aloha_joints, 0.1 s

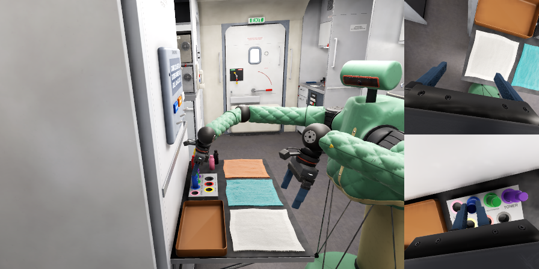R joints 90 29 -89 96 -109 83 -111, 873 -21 118, 34 0 -94, -2 -100 0, 20. L joints -47 94 66 140 89 -88 55, 525 399 235, 34 0 -94, 0 -100 0, 110. Torso joints 577. Base. Camera 776 1135 694, 4 -95 -31, -100 -2 -5
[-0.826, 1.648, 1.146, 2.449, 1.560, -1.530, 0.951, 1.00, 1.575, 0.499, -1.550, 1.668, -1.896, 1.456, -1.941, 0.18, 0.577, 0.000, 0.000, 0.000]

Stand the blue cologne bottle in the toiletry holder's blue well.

[-0.826, 1.648, 1.146, 2.450, 1.560, -1.530, 0.951, 1.00, 1.566, 0.498, -1.556, 1.668, -1.906, 1.447, -1.937, 0.13, 0.577, 0.000, 0.000, 0.000]
